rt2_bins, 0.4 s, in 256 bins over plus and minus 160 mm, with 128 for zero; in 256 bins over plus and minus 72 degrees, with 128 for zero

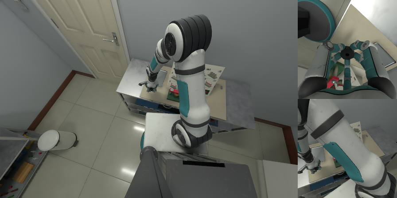R 454 193 129, 0 0 -100, 84 -54 0, 31, tips 0 -24 146, 24 -7 146, 14 19 145, -14 19 146, -23 -7 146. Base. Camera 1 192 919, 40 2 -92, 6 -100 0

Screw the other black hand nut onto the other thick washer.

0 129 113 143 128 128 157 228 128 128 128 128 128 128 128 128 128 128 128 128 128 128 128 128 128 128
